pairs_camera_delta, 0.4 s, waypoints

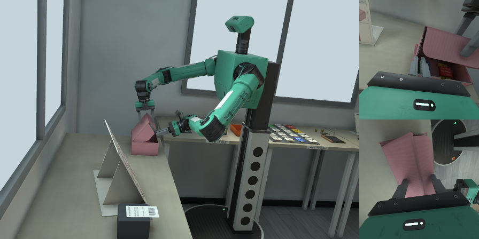R -193 8 2058, 9 95 29, 99 -13 10, 64. L -122 80 1977, -95 31 -5, -16 -34 93, 8. Base. Camera 737, 12 -96 -26

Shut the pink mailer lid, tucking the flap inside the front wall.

R: position x=-2 y=+1 z=+0 rotation rx=+0.0 ry=-0.1 rz=+0.3 grip=-1 | L: position x=-11 y=+16 z=-27 rotation rx=-4.6 ry=+16.2 rz=-0.6 grip=-8 | base forward=+0 left=+0 turn_left=+0.0
